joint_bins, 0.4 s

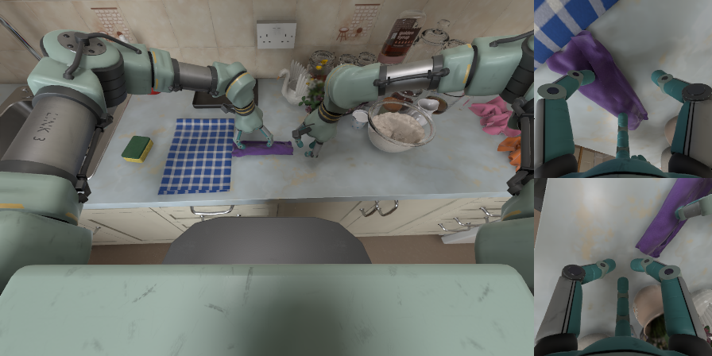R joints 99 35 -117 107 107 -65 87, 493 -131 986, 8 18 -98, 100 2 9, 26, tips 0 -21 146, 18 11 146, -18 10 147. L joints 93 16 -117 82 -102 63 48, 567 38 945, 10 -15 -98, 99 1 10, 90, tips 0 53 147, 46 -26 147, -46 -27 147. Torso joints 467. Base. Head 0 60. Camera 94 -1 1485, 50 0 -87, 0 -100 0

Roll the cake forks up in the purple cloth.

128 128 128 128 128 128 128 47 128 128 128 128 128 128 128 128 128 127 126 129 123 130 129 124 162 128 128 128 128 128 128 128 128 128 128 128 128 128 128 128
